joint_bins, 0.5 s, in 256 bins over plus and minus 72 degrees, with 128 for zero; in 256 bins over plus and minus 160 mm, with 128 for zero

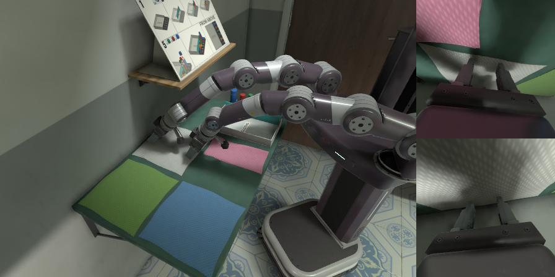R joints 10 74 3 48 -51 30 77, 705 -394 21, 43 -48 -76, 73 68 -1, 50. L joints -39 76 1 43 7 32 -14, 574 -246 19, 32 -34 -88, 74 68 0, 50. Torso joints 658. Base. Camera 754 485 704, -25 -73 -64, -94 33 -1

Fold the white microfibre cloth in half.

128 129 128 127 128 127 129 136 128 128 128 128 128 129 128 137 128 128 128 128
